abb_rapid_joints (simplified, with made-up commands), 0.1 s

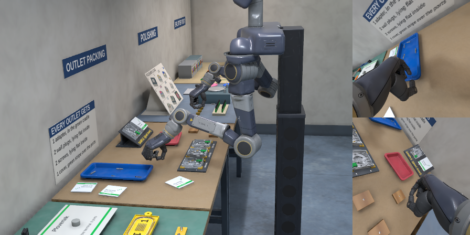R joints -65 -47 94 106 75 -77 -44, 346 -397 126, 1 0 -100, 87 49 0, 0, tips 17 39 106, 19 51 108, 6 43 69, -10 41 61, -21 40 55. L joints -43 -2 26 105 -23 -68 39, 458 161 44, 9 0 -100, -94 -33 -8, 7, tips 17 -32 106, 18 -63 108, 7 -44 74, -10 -40 66, -21 -39 60. Torso joints 632. Base. Camera -10 1887 756, 20 -94 -28, -98 -19 -4
T_ROB_R: MoveAbsJ [-65.5,-47.3,94.5,106.1,74.7,-76.8,-44.4], v10, fine, tool0;
T_ROB_R: g_MoveTo 0.0;
T_ROB_R: Set_thumb [17.2,39.4,106.1];
T_ROB_R: Set_index [19.2,51.1,107.7];
T_ROB_R: Set_middle [6.4,43.2,68.5];
T_ROB_R: Set_ring [-9.6,41.4,60.9];
T_ROB_R: Set_little [-21.2,40.4,54.9];
T_ROB_L: MoveAbsJ [-42.7,-2.1,25.9,105.0,-22.8,-68.5,38.6], v10, fine, tool0;
T_ROB_L: g_MoveTo 6.5;
T_ROB_L: Set_thumb [17.4,-31.6,106.4];
T_ROB_L: Set_index [17.9,-62.7,107.8];
T_ROB_L: Set_middle [6.6,-43.5,73.8];
T_ROB_L: Set_ring [-10.2,-40.3,65.7];
T_ROB_L: Set_little [-21.4,-38.7,59.6];
Set_torso [632.2];
Set_base [0.0,0.0,0.0];

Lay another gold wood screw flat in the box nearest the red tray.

T_ROB_R: Set_thumb [18.2,41.5,104.6];
T_ROB_R: Set_index [19.3,49.9,106.2];
T_ROB_R: Set_middle [6.3,43.3,68.5];
T_ROB_R: Set_ring [-9.7,41.5,60.8];
T_ROB_R: Set_little [-20.8,40.4,54.7];
T_ROB_L: MoveAbsJ [-33.7,5.4,33.8,99.5,-9.5,-64.1,11.6], v400, fine, tool0;
T_ROB_L: Set_thumb [17.4,-32.3,106.4];
T_ROB_L: Set_index [17.8,-62.5,107.8];
T_ROB_L: Set_middle [6.6,-43.4,73.5];
T_ROB_L: Set_ring [-10.0,-40.3,65.6];
T_ROB_L: Set_little [-20.9,-38.7,59.0];
Set_base [0.0,-0.1,0.0];
